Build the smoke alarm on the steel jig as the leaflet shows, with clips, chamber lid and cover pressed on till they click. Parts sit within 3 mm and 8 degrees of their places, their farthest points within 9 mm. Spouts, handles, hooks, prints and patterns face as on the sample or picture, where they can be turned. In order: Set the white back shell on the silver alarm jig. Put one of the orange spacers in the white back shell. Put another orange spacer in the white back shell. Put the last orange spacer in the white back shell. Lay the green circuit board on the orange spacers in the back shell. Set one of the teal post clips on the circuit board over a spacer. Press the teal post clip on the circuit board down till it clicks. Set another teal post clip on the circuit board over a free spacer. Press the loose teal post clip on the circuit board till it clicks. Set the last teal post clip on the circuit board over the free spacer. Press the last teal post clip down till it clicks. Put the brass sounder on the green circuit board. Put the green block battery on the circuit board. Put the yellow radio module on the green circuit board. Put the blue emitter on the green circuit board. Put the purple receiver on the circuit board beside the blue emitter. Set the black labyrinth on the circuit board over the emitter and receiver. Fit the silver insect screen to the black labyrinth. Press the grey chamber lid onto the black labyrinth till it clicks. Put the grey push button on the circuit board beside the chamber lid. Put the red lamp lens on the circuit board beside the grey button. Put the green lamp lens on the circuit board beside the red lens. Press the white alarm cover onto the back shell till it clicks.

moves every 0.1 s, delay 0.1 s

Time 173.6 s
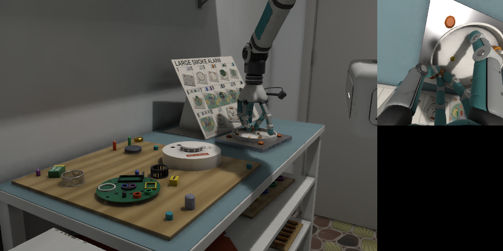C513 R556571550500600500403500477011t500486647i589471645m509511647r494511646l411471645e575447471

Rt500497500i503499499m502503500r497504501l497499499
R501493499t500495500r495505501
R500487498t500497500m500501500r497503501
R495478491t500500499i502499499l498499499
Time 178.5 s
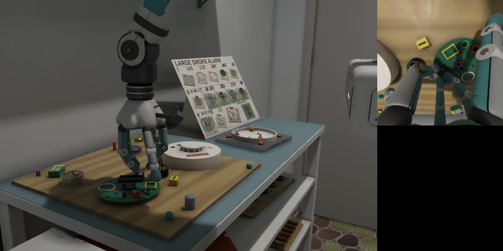C513 R475566437500600500400500493017t500484647i611464631m509513647r490514647l389464631e532422415

R501510500
R501507500
R502504500
hold
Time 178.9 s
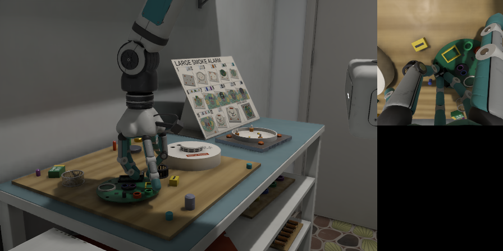C513 R475571436500600500400500493016t500484647i611464631m509513646r490514647l389464631e529425416

hold
Rt500502500i501499498m501499501r501498500
Rt500505500m499496501r503495500
Rt500505500
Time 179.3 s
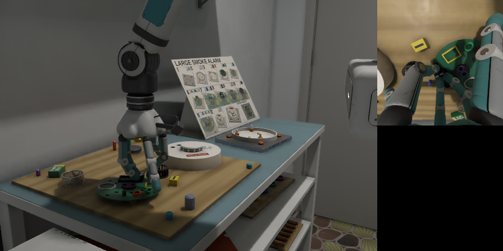C513 R475571436500600500400500493015t500484647i611464631m508512646r490513647l389464631e529425416

Rt500505500m498496500r504495499
Rt500505500m497495500r504495499
Rt500502500m496495500r504495500
Rt500500499m499500499r504495501
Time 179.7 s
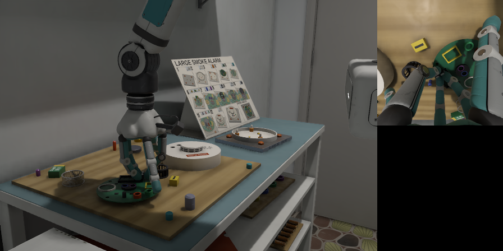C513 R475571436500600500400500493006t500490647i609464633m507509647r493509647l389464631e529425416

Rt500513492i503499497m493491493r508491493l500500499
Rt500524483i500501500m487483484r514483483l502501502
Rt500528480i497501503m484481482r515481479l505502505
Rt500521485i495502504m487484486r513484485l506502505
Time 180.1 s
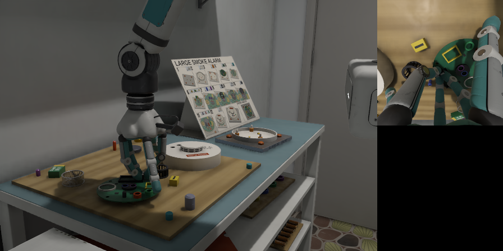C513 R475571436500600500400500493002t500491646i608465634m506507647r494507648l391465633e529425416

Ri495501503m488484487l507502505
Ri496501503r513484486l506502504
Ri494502504l505502504
Ri494502504l506502504
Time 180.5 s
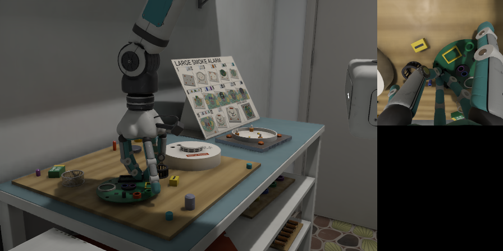C513 R475571436500600500400500493001t500492646i602467638m505507646r494507647l398467638e529425416

R501498500i496501502m488484486l506502504
R501493500i497501502r512484486l502500501
R502486502i497501502l502500501
R506475508
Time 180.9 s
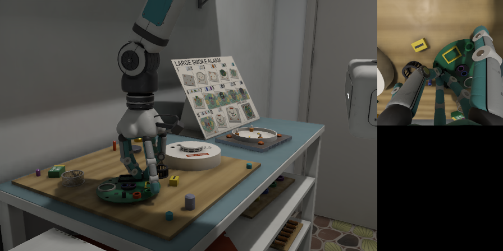C513 R475570436500600500400500493001t500492646i597468642m505507646r494507647l404469642e530424415

R512469516
R521473529
R529482540t500523483m486481483r514482484l502501501
R533491546t500525481i501500499m485479481r516480482
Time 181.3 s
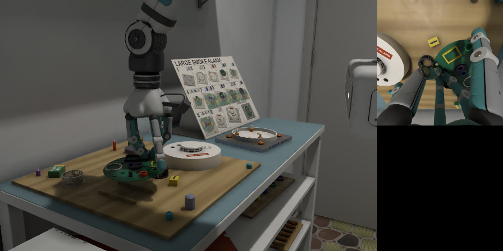C513 R479560443500600500400500493001t500492646i594469643m505507646r494507647l404469642e537417417

R534496547t500527478m483477478r517479480
R534499546500498500500i500500499l502501501
R533499546499495500500i498501501
R533499546499491500500t499525481i496501502m485478480r516480482l502501501
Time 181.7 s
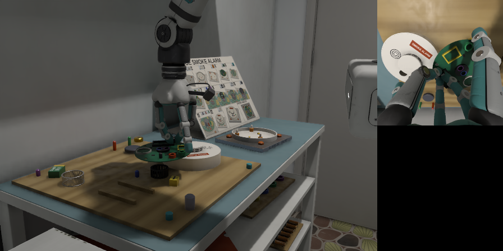C513 R493557463500600499400500492001t500493645i594469643m505507646r494507647l406470643e545415426

R534499547499488500500t499525480i496502502m484477479r516480481
R534499546499487500500t499527479i497501501m483476478r517479480l502500501
R533499546499487500500i498501501m483476477
R533499546499487500500t499527479
